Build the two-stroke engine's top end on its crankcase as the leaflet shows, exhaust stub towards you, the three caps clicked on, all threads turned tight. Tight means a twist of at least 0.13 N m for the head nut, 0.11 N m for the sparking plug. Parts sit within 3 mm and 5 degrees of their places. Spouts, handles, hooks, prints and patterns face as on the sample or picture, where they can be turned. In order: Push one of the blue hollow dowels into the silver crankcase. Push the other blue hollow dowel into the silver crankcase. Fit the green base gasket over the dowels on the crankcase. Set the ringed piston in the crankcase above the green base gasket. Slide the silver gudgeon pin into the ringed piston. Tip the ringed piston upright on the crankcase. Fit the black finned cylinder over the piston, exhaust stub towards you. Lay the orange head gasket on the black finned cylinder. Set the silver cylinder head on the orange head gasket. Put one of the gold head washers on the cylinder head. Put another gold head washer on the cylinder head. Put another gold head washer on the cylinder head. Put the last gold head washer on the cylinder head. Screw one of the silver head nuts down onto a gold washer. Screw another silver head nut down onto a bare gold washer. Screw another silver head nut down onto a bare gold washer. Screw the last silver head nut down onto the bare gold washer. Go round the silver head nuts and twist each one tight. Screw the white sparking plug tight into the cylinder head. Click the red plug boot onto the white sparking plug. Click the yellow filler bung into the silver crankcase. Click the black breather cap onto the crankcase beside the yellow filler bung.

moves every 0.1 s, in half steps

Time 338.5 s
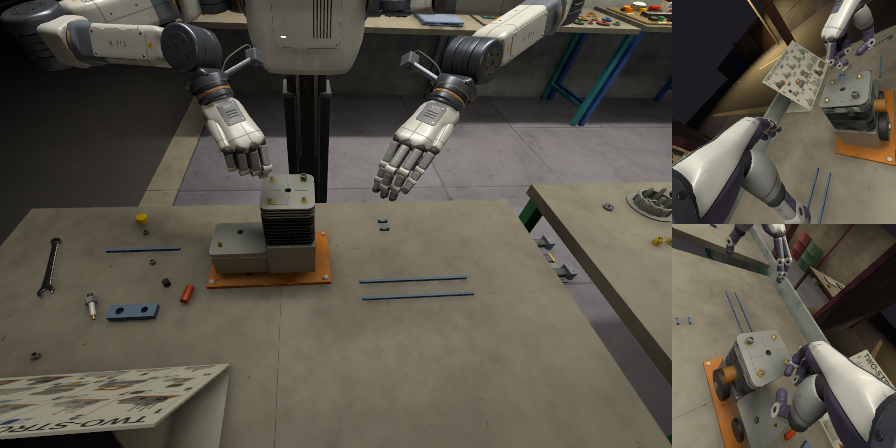C546 R463595372502600499569498428010t517530607i518565608m506544574r490541566l479540559e367552418 L533587364489598487564518575096t515519619i521388621m504388622r488387618l472389598e615529443

R396532481498468498500
R396532481498468500500
R392532480498468500500
R393532482498466498500
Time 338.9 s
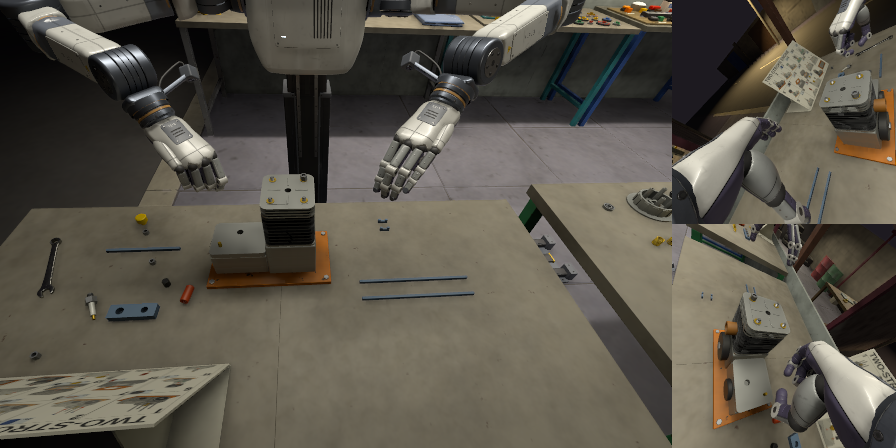C546 R440602368503600499584497445010t517530607i518565608m506544574r490541566l479540559e355550433 L534588364488598487564518575096t515519619i521388621m504388622r488387618l472389598e615529443

R395532483500466498500
R397530483500468500500
R393530482498466500500
R397534483498466500500
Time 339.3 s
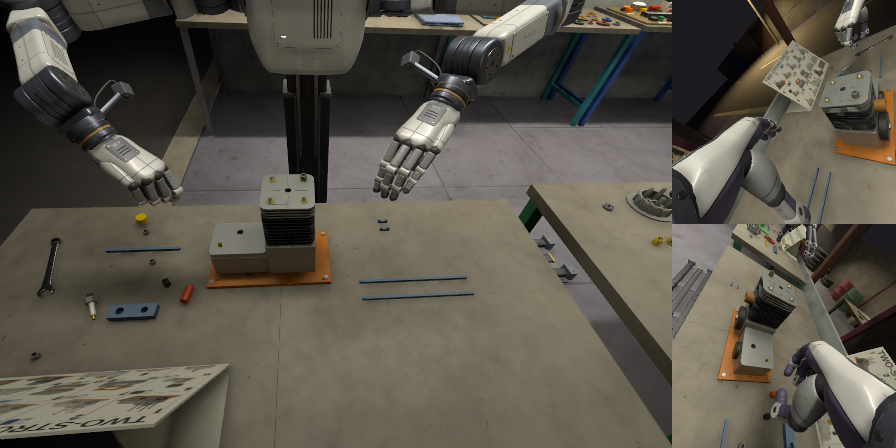C546 R418608364505600500594495466010t517530607i518565608m506544574r490541566l479540559e352550440 L534588364488598487564518575096t515519619i521388621m504388622r488387618l472389598e615529443

R400544481498464498500e506510491
R413558484498464498500
R435578488498462500500
R461596493500462500500
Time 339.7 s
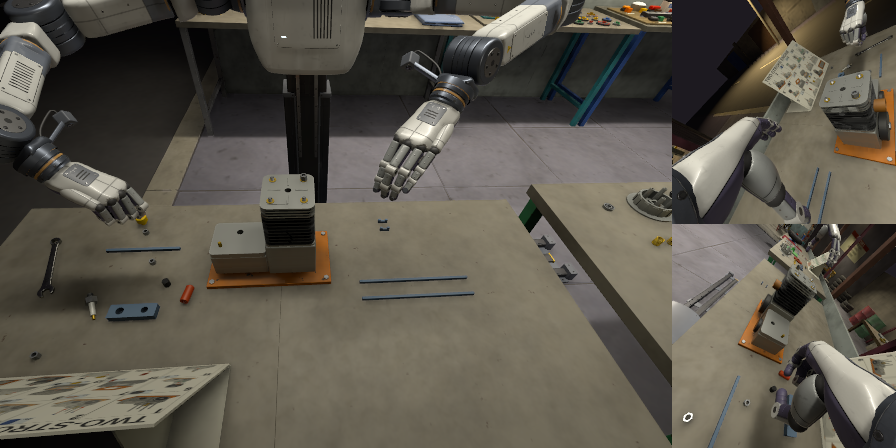C546 R400621361507600500599493492010t517529607i518565608m506544574r490541566l479540559e355555436 L534588364489598487564518575096t515519619i521388621m504388622r488387618l472389598e615529443

R483606495500466500500
R494610499498468500500
R500608500498474502500e546548460
R502590500498484502500e541540467
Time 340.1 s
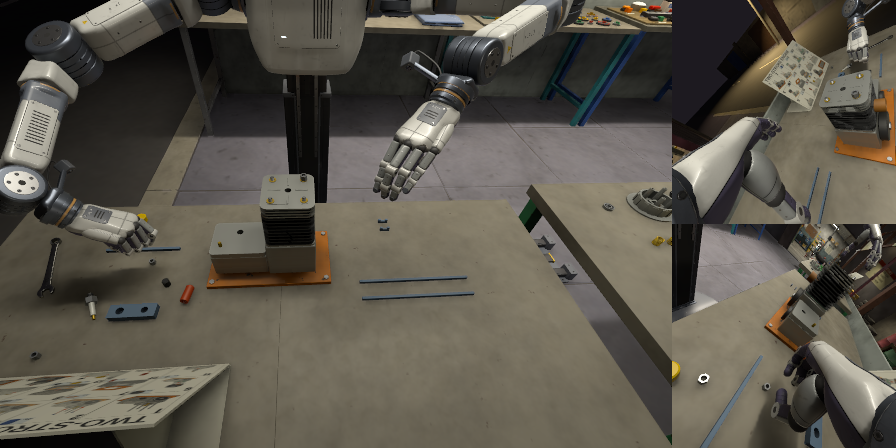C546 R397643361507600501599492515010t517529607i518565608m506544574r490541566l479540559e364566427 L534588364489598487564518575096t515519619i521388621m504388622r488387618l472389598e615529443

R500550500e522522482
R500514500500498500500
R500498500
hold
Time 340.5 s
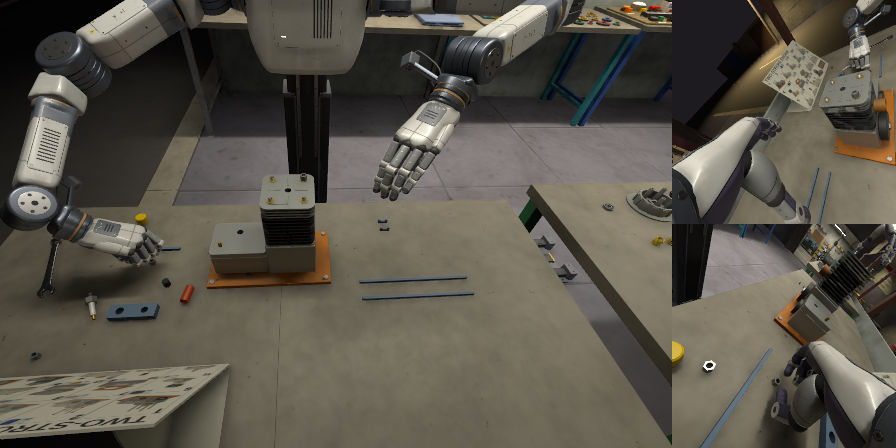C546 R398649361508600501598492518010t517530607i518565608m506544574r490541566l479540559e367569424 L534588364489598487564518575096t515519619i521388621m504388622r488387618l472389598e615529443

R504502501
R514512503
R522520504500502500500
R520524504
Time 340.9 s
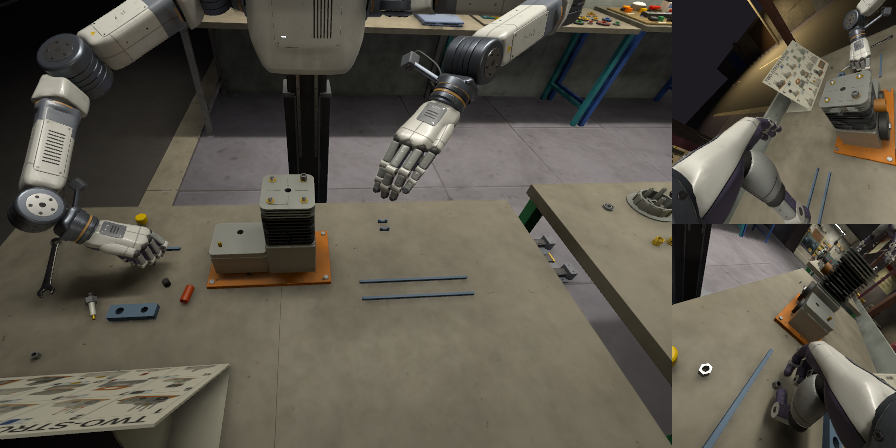C546 R399651361507600501598493518010t517530607i518565608m506544574r490541566l479540559e368570424 L534588364489598487564518575096t515519619i521388621m504388622r488387618l472389598e615529443

R510524502
R502524498
R500520500
hold
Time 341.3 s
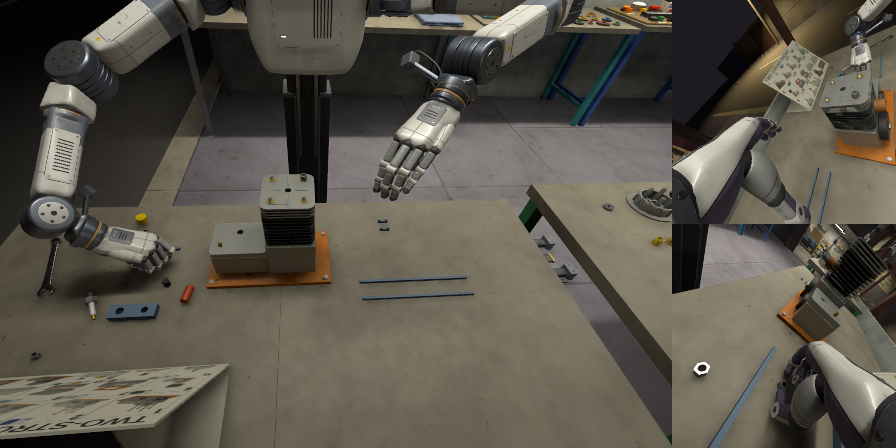C546 R401657362507600501598492517010t517530607i518565608m506544574r490541566l479540559e370573424 L534588364489598487564518575096t515519619i521388621m504388622r488387618l472389598e615529443

hold
Rt500502500i500497500
Rt500505500i500495500
R500502500i500495500
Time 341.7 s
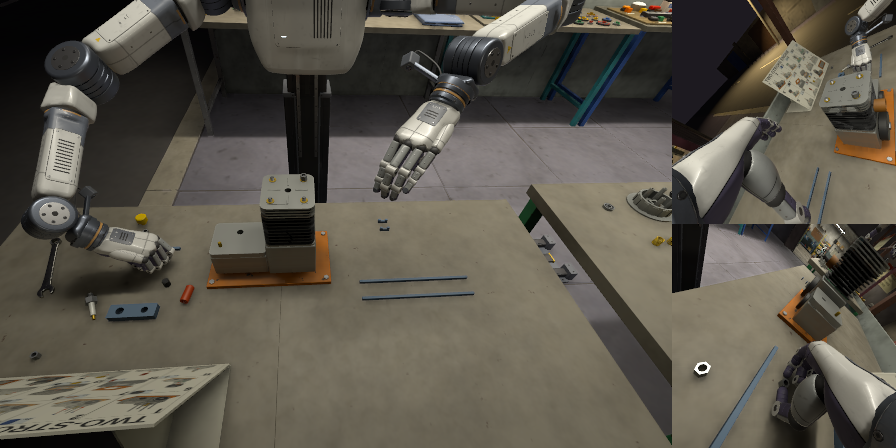C546 R401657362507600501598493517005t517533606i518561608m506544574r490541566l479540559e370573424 L534588364489598487564518575096t515519619i521388621m504388622r488387618l472389598e615529443

Ri500495500
Ri501495500
Rt500499500i500499499
Rt501499499i501498498m500500499
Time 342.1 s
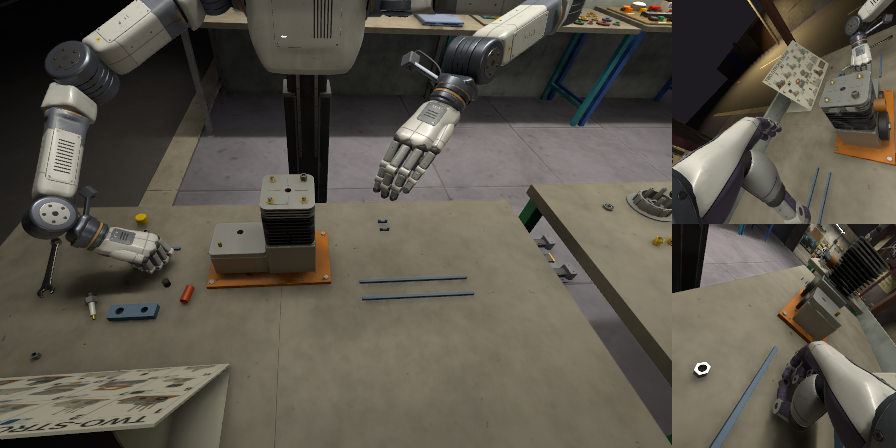C546 R402657362507600501598493517002t517534606i518559608m506544574r490541566l479540559e370573424 L534588364489598487564518575096t515519619i521388621m504388622r488387618l472389598e615529443

Rt501503498i501496497m500500497r500500497l500500498
Rt501505497i501494497
Rm500500497r500500497l501500497
Rt501506498i501494498m500500497r500500497
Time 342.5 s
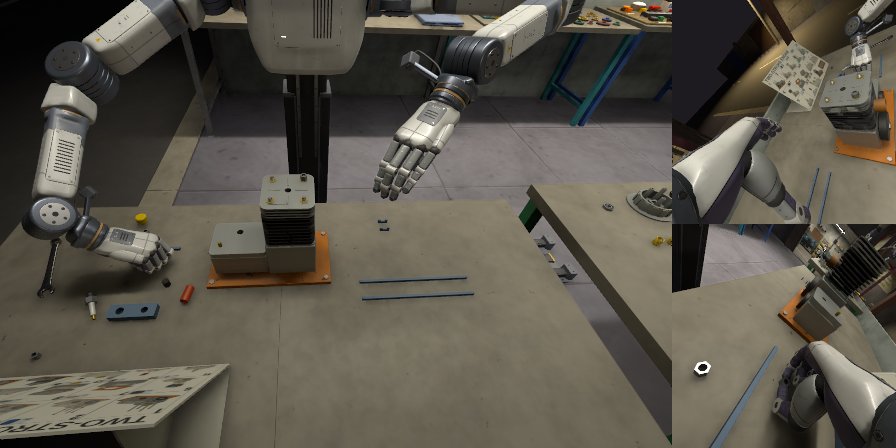C546 R401657362507600501598493517001t518534605i519558607m507544570r490541563l479540556e370573424 L534588364489598487564518575096t515519619i521388621m504388622r488387618l472389598e615529443

Rt500506498m500500497r500500497l501501498
Ri501493498m500500497r500500497l500500498
Ri501493497m500500497r500500497l500500498
R502486500
